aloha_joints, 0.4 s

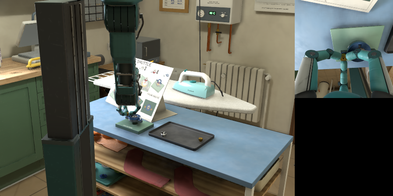R joints -97 20 80 14 -62 159, -2 475 58, 0 0 -100, 44 -90 0, 14, tips 0 -16 135, 13 7 135, -13 7 135. Torso joints 812. Base. Camera 307 -1081 691, -13 94 -32, 99 14 1
[-1.695, 0.354, 1.390, 0.238, -1.083, 2.769, 0.09, 0.000, -0.016, 0.135, 0.013, 0.007, 0.135, -0.013, 0.007, 0.135, 0.812, 0.000, 0.000, 0.000]

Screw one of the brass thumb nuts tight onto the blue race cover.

[-1.603, 0.495, 1.160, 0.661, -1.437, 1.865, 0.13, 0.000, -0.019, 0.135, 0.015, 0.009, 0.135, -0.015, 0.009, 0.136, 0.812, 0.000, 0.000, 0.000]
